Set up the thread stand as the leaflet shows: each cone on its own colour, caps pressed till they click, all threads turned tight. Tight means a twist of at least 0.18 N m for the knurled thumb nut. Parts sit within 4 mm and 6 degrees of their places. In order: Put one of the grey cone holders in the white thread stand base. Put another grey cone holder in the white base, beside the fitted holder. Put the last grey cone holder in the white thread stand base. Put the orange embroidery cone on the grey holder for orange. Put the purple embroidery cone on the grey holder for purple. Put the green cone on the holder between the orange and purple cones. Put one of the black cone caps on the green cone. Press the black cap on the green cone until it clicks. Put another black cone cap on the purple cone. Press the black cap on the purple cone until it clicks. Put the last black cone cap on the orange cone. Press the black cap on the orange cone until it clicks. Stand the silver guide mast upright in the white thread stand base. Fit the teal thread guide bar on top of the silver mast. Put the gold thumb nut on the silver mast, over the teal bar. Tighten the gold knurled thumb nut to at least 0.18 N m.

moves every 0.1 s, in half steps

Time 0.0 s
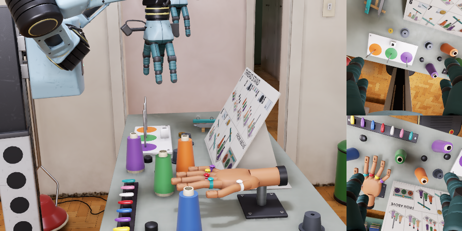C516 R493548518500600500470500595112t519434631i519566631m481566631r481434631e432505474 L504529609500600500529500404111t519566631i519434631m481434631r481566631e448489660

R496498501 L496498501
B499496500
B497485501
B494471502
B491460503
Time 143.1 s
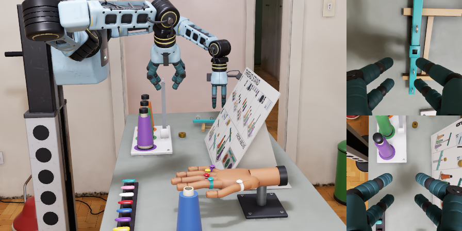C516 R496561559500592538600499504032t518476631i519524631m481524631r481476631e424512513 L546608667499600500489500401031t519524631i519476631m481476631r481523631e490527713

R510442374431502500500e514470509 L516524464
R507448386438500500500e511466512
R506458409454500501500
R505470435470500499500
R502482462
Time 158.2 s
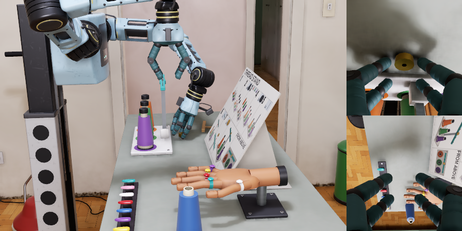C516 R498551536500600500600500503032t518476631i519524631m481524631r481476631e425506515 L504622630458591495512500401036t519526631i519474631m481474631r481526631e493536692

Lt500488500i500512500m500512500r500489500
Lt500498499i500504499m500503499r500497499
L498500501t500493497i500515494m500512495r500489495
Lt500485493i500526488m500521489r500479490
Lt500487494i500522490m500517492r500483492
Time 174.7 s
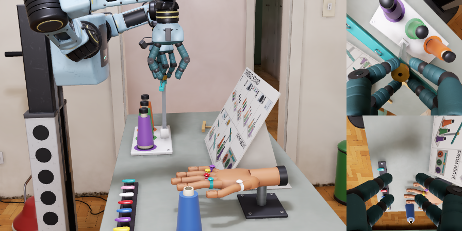C516 R498551536500600500600500503032t518476631i519524631m481524631r481476631e425506515 L491567622500600500435500576011t519514631i519487630m481489630r481513631e490514699

Lt500502501i500493502m500489501r500504501
Lt500499500i500498501m500496501r500501500
Li500502500m500501500
L497498502m500504500
L497496502500482500500
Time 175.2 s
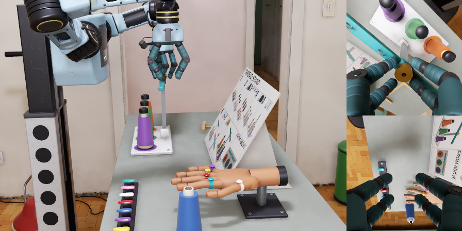C516 R498551536500600500600500503032t518476631i519524631m481524631r481476631e425506515 L491567622500600500435500576018t519517632i519483631m481482631r481516631e490514699

L498492501498448501500e496484501
L498490501498408501500i500501500
L498490501499376498500
L498492501499358498500
L498494501500348500500
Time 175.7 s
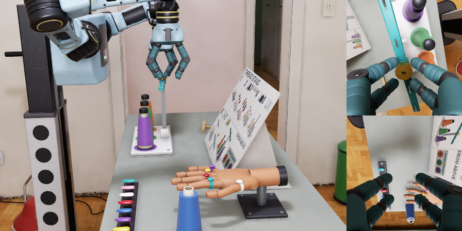C516 R498551536500600500600500503032t518476631i519524631m481524631r481476631e425506515 L491566622500600500402500519017t519517632i519484631m481484631r481516631e489510699

L498496501500342500500e486464498
L497498502500340500500
L497498502500340500500
L497498502499340498500
L498498501499340498500e480460492
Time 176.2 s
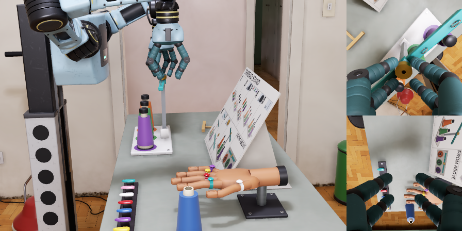C516 R498551536500600500600500503032t518476631i519524631m481524631r481476631e425506515 L491566622500600500435500424017t519517632i519484631m481484631r481516631e486503699

L498500501500340500500
L498500501500340500500
L497500502500340500500
L498498504500340500500e472456486
L498498504500340500500
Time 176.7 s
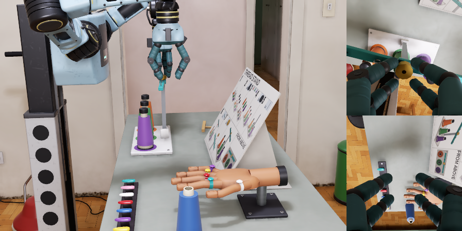C516 R499551536500600500600500503032t518476631i519524631m481524631r481476631e425506515 L491566622500600500534500406017t519517632i519484631m481484631r481516631e482495697

L500498503500340500500
L498498501500340500500
L498498501500340500500
L498498501500340500500e458456473
L497498502500342500500
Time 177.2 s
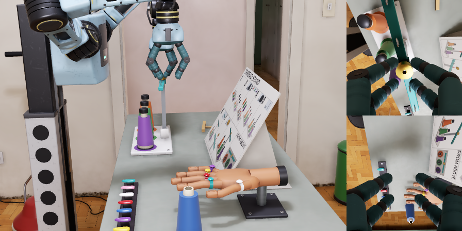C516 R499551536500600500600500503032t518476631i519524631m481524631r481476631e425506515 L491566622500600500599500484016t519517632i519484631m481484631r481516631e475487694

L497498502500342500500
L497500502500340500500
L500502503500340500500
L500506503500346500500
L500510503500358500500
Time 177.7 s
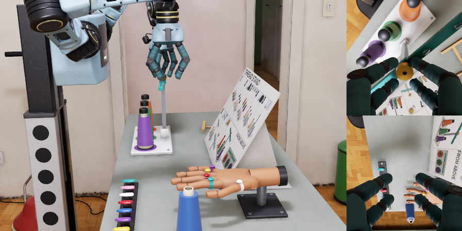C516 R498551536500600500600500503032t518476631i519524631m481524631r481476631e425506515 L491566622500600500564500577016t519517632i519484631m481484631r481516631e466479688

L498510501500388500500
L498506501500428500500
hold
hold
hold
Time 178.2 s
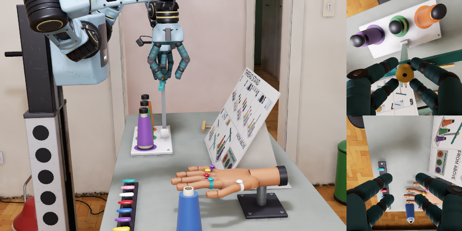C516 R498551536500600500600500503032t518476631i519524631m481524631r481476631e426506515 L491567622500600500528500596016t519517632i519484631m481484631r481516631e462477684

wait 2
Lt500494500i500505500m500505500r500495500
hold
Lt500494500i500506500m500505500r500495500
Lt500494500i500506500m500505500r500495500
Lt500494500i500506500m500505500r500495500
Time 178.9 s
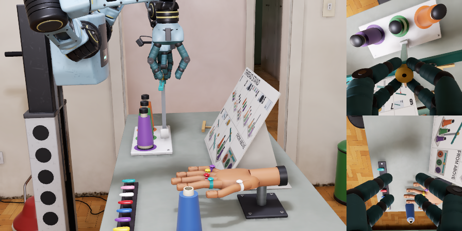C516 R498551536500600500600500503032t518476631i519524631m481524631r481476631e425506515 L491567622500600500528500596005t519510632i519489631m481488631r481512631e462477684

Lt500494500i500506500m500503500r500495500
Lt500495498i500507497m500508497r500493497
Lt500487492i500520488m500521488r500479488
Lt500479486i500531478m500533478r500468478
Lt500478485i500533475m500532476r500467476
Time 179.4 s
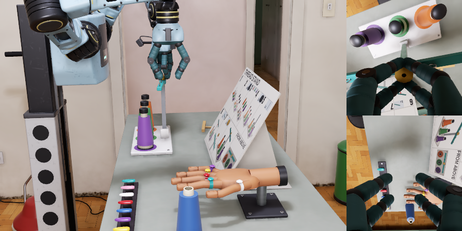C516 R499551536500600500600500503032t518476631i519524631m481524631r481476631e425506515 L491568622499600500528500596000t519504630i519494631m481495629r481506630e462477684

L497498502500518500500m500530478
L497498502500550500500
L497498502500588500500
L497498502499618498500
L498498501499636498500
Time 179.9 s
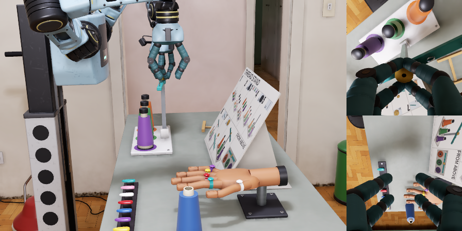C516 R498551536500600500600500503032t518476631i519524631m481524631r481476631e425506515 L491568622499600500553500585000t519503629i519494630m481496629r481506630e465479686

L498498501499644498500
L498498501500648500500e544536527
L498498501500650500500
L497498502500650500500
L497498502500652500500
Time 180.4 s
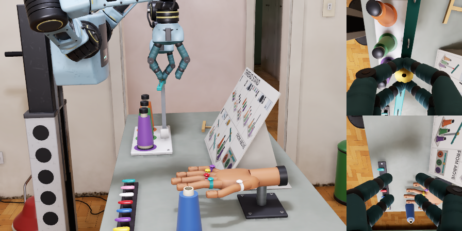C516 R499551536500600500600500503032t518476631i519524631m481524631r481476631e425506515 L491568622500600500600500496000t519503629i519494630m481496629r481506630e474486692

L497498502500652500500
L500498503499652498500
L498498501500650500500e531540515
L497498502500650500500
L497498502500650500500
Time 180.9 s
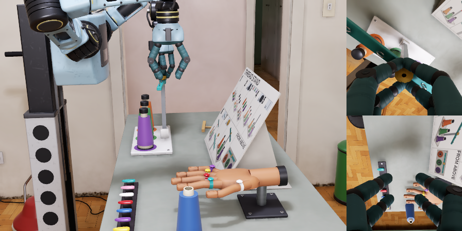C516 R499551536500600500600500503032t518476631i519524631m481524631r481476631e425506515 L491568622500600501550501413000t519503629i519494630m481496629r481506630e481494696

L497498502498652501500
L497498502498652501500e523538511
L497498502498652501500m500527480
L497498502500650500500
L498498501500650500500
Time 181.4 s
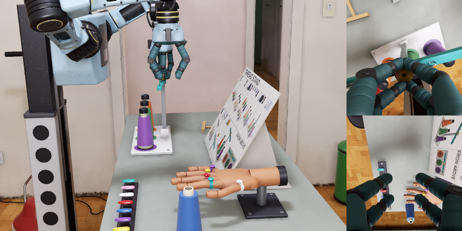C516 R499551536500600500600500503032t518476631i519524631m481524631r481476631e425506515 L491568622500600500454500411000t519503629i519494630m481498628r481505630e485501698

L498498501500650500500
L498498501500652500500e514532502
L497498502500652500500
L497498502500652500500
L497498502500652500500
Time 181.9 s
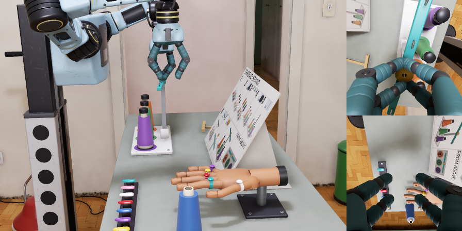C516 R499551536500600500600500503032t518476631i519524631m481524631r481476631e425506515 L491568622500600500400500491000t519503629i519494630m481499628r481507630e488508699

L497498502500652500500
L497498502500646500500
L497498502500634500500e507522500
L498498501500606500500
L498498501500568500500
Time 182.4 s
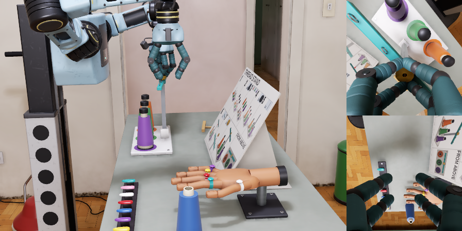C516 R499551536500600500600500503032t518476631i519524631m481524631r481476631e425506515 L491568622500600500428500569000t519503629i519494630m481500627r481507631e490513699

Lr500466475
hold
hold
Lm500523483
hold
Lt499482489i500530479m500520486r500469478
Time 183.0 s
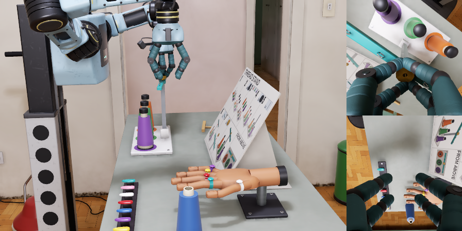C516 R498551536500600500600500503032t518476631i519524631m481524631r481476631e425506515 L491568622500600500444500583000t519503629i519494630m481501626r481509632e490514699

Lt499494495i500516490m500507495r500482489
L497496502t499507501i500497499m500490503r500500498
Lt500512502i500490501m500483505r500507500
Li500490501r500508500
Lt500509501i500492501m500486503r500508501
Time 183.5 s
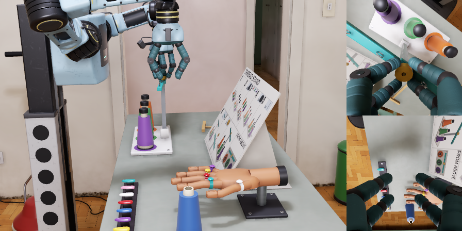C516 R498551536500600500600500503032t518476631i519524631m481524631r481476631e425506515 L491567622500600500444500583012t519515631i519486631m481487631r481514631e490514699

Lt500503500m500493501
Li500499500m500498500
Lt500499500
hold
L498496504500480500500m500501500
L498494504500446500500
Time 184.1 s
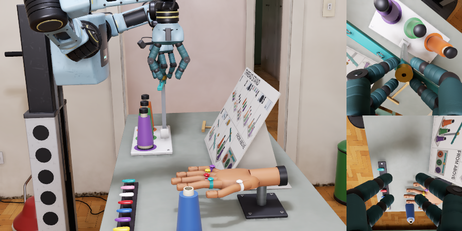C516 R498551536500600500600500503032t518476631i519524631m481524631r481476631e425506515 L491567622500600500443500582016t519516631i519484631m481483631r481516631e490514699

L498492504500406500500
L498490504500374500500e490470500
L498492504500354500500
L498492501500344500500
L498496501500338500500
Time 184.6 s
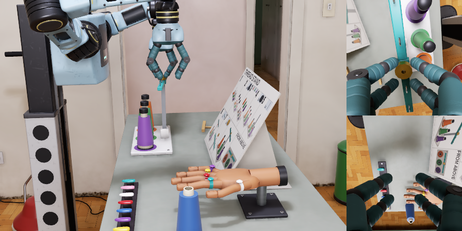C516 R498551536500600500600500503032t518476631i519524631m481524631r481476631e425506515 L491566623500600500400500508016t519516631i519484631m481484631r481516631e488509699

L498498501500336500500
L497498502499336498500e483462497
L497498502499336498500
L497498502499338498500
L497500502500336500500e479458491
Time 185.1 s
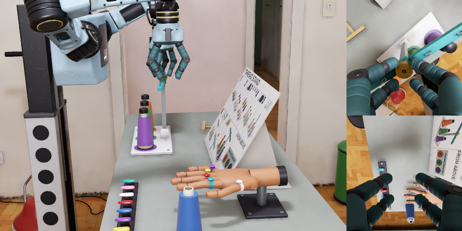C516 R498551536500600500600500503032t518476631i519524631m481524631r481476631e425506515 L491566622500600500437500422016t519516631i519484631m481484631r481516631e485502699

L497500502500336500500
L498500501500336500500
L500498503500336500500
L500498503500338500500e469456485
L500498503500336500500
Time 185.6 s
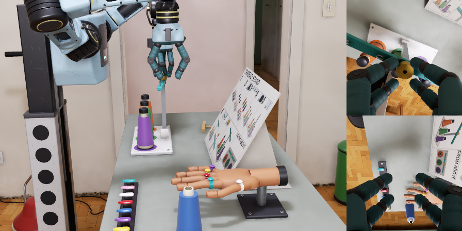C516 R498551536500600500600500503032t518476631i519524631m481524631r481476631e425506515 L491566623500600500539500408016t519516631i519484631m481484631r481516631e481494697

L498498501500336500500
L498498501500336500500
L497498502500336500500
L497498502500338500500e456454470
L497498502502338499500
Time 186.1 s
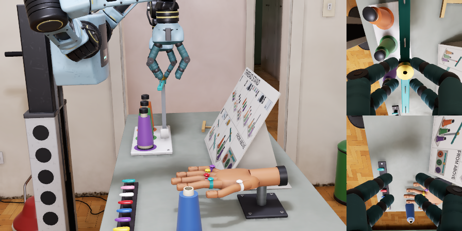C516 R499551536500600500600500503032t518476631i519524631m481524631r481476631e425506515 L491566622500600500600500502016t519516631i519484631m481484631r481516631e474485693

L498500501502338499500
L498502501500336500500
L500506503499342498500
L500510503499354498500
L500510503500386500500
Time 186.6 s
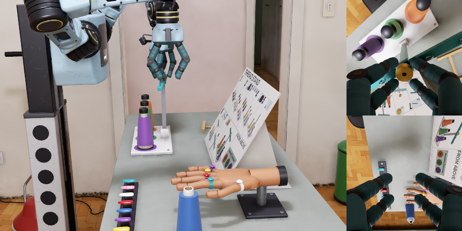C516 R498551536500600500600500503032t518476631i519524631m481524631r481476631e425506515 L491567622500600500556500583016t519516631i519484631m481484631r481516631e464478686

L500506503500426500500
hold
hold
L497500502
hold
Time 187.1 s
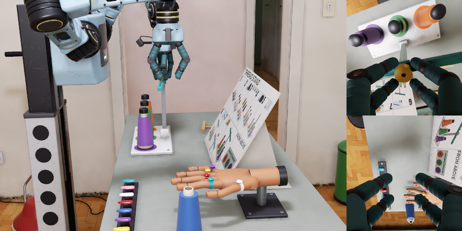C516 R498551536500600500600500503032t518476631i519524631m481524631r481476631e426506515 L491568623500600500527500596016t519516631i519484631m481484631r481516631e461476683

hold
Lt500495500i500505500m500505500r500495500
hold
Lt500495500i500505500m500505500r500495500
Lt500495500i500505500m500505500r500495500
Lt500495500i500505500m500505500r500495500
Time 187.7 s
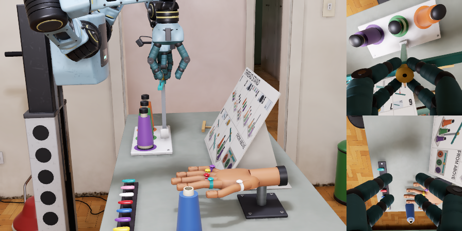C516 R498551536500600500600500503032t518476631i519524631m481524631r481476631e425506515 L491568622500600500527500596005t519510631i519489631m481489631r481511631e461476683

Lt500495500i500505500m500505500r500495500
Lt500495500i500505500m500499500r500494500
Lt500495497i500507496m500508496r500492496
Lt500487492i500521488m500521488r500479488
Lt500480486i500532477m500533478r500469477
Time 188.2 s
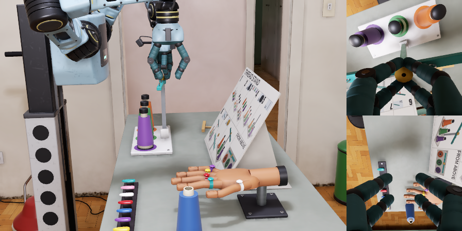C516 R498551536500600500600500503032t518476631i519524631m481524631r481476631e425506515 L491568623500600500527500596000t519505630i519493631m481494630r481506631e461476683

L497498502500518500500t499479486i500533476m500532477r500468476
L497498502500550500500t499482489m500529479
L497498502500588500500
L500498503500618500500
L500498503500636500500
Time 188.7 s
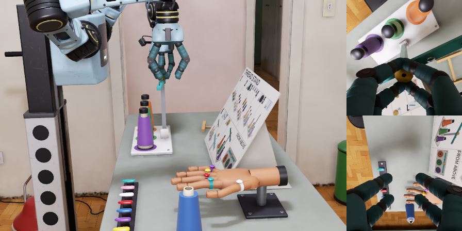C516 R498551536500600500600500503032t518476631i519524631m481524631r481476631e425506515 L491568623500600501552500585000t519501627i519495630m481498628r481504630e465478686

L498498501500644500500i500532476
L498498501500648500500
L497498502500650500500
L497498502498650501500e540540525
L497498502498650501500
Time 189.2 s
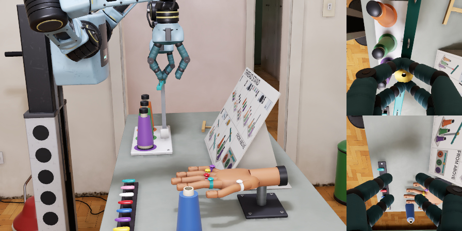C516 R499551536500600500600500503032t518476631i519524631m481524631r481476631e425506515 L491568623500600501600500506000t519500627i519493631m481498628r481505630e474486692

L498498501498650501500
L498498501499652498500r500468476
L498498501499652498500
L497498502499652498500
L498498504500650500500i500534474r500467475e527538513
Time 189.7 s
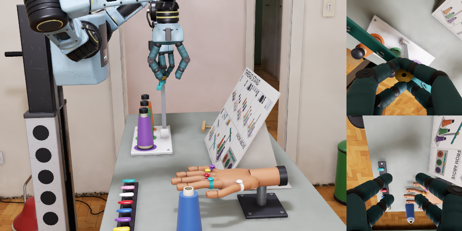C516 R499551536500600500600500503032t518476631i519524631m481524631r481476631e425506515 L491568622500600500559500419000t519499627i519493631m481499628r481506631e481494696

L498498504500650500500i500535474
L497498502500650500500m500525481
L497498502500652500500
L498498501500652500500
L498500501500652500500e517536507
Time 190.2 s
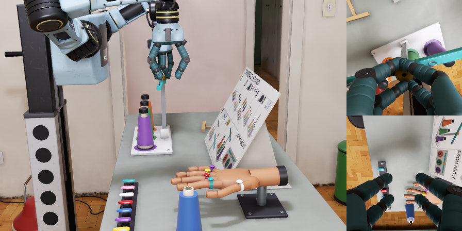C516 R498551536500600500600500503032t518476631i519524631m481524631r481476631e425506515 L491568623500600500455500411000t519499627i519491632m481501627r481508632e485501698

L498500501500652500500m500524482r500465474
L497500502500650500500
L497498502500650500500
L497498502500650500500e511530502
L498498501500652500500
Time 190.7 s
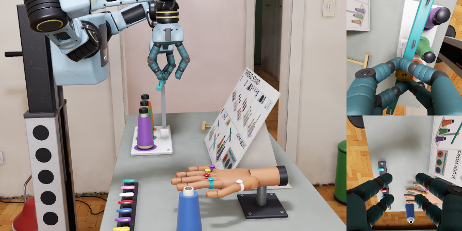C516 R499551536500600500600500503032t518476631i519524631m481524631r481476631e425506515 L491568623500600500401500490000t519499626i519491632m481501626r481508632e488508699

L498498501500652500500
L498498501500646500500
L498498504500634500500
L497500502500606500500
L497500502500568500500
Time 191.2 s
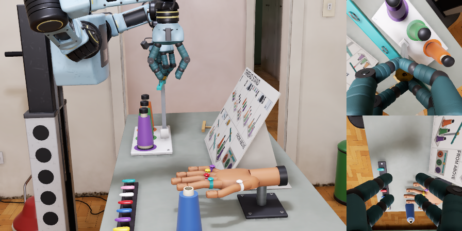C516 R499551536500600500600500503032t518476631i519524631m481524631r481476631e425506515 L491568623500600500432500573000t519499626i519491632m481501626r481509632e490513699

hold
hold
hold
hold
hold
Lt499488493i500533477m500521486r500467477
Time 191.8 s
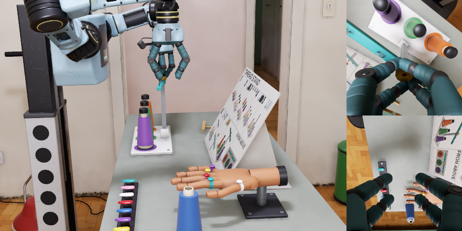C516 R498551536500600500600500503032t518476631i519524631m481524631r481476631e425506515 L491568622500600500444500583000t519499626i519491632m481501626r481509632e490514699

L500498503t499499499i500519489m500507496r500481489
Lt499512503i500500497m500490503r500500497
Lt499517504i500493499m500483504r500507499
L497498502m500483505
L497498502t500512503i500490501m500484504r500508501
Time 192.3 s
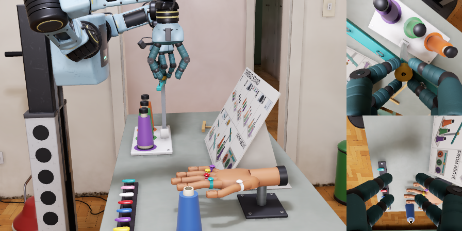C516 R498551536500600500600500503032t518476631i519524631m481524631r481476631e425506515 L491568623500600500444500583012t518515630i519486631m481487630r481514631e490514699

Lt500505501i500495500m500491502
Lt500501500i500499500m500498500r500501500
Lt500498500m500501500
Lm500502500
L497496502500482500500e498490497
L498492501500446500500m500501500
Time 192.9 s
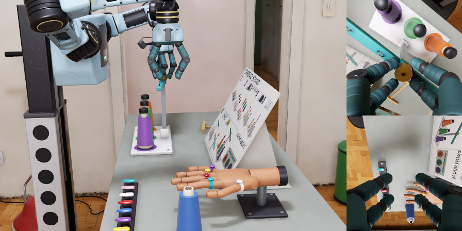C516 R498551536500600500600500503032t518476631i519524631m481524631r481476631e425506515 L491567623500600500440500580016t518516631i519484631m481483631r481516631e490514699

L498490501500408500500
L498490501500374500500
L498492501500354500500e489468498
L497494502500344500500e487464499
L498498504500338500500
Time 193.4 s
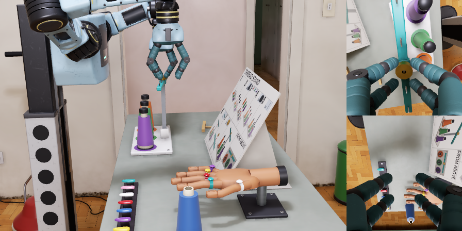C516 R498551536500600500600500503032t518476631i519524631m481524631r481476631e425506515 L491566622500600500400500508016t518516631i519484631m481484631r481516631e488509699

L497498502500338500500
L500498503500336500500
L498498501499338498500e482460496
L498500501499336498500
L497498502499336498500
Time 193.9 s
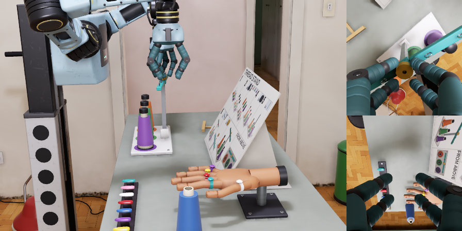C516 R499551536500600500600500503032t518476631i519524631m481524631r481476631e425506515 L491566622500600500437500422016t518516631i519484631m481484631r481516631e485502699

L497498502500336500500
L497498502500338500500e473456487
L498498501500338500500
L498498501500338500500
L500498503500336500500
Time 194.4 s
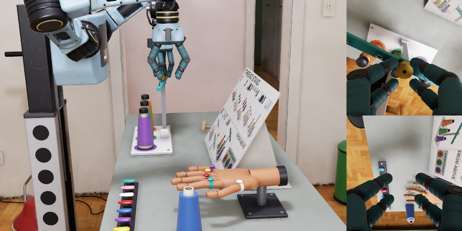C516 R498551536500600500600500503032t518476631i519524631m481524631r481476631e425506515 L491566622500600500549500413016t518516631i519484631m481484631r481516631e481494697

L498500504500336500500e465454479
L498500504500336500500
L497498502500338500500
L498498501500338500500
L498498501500338500500
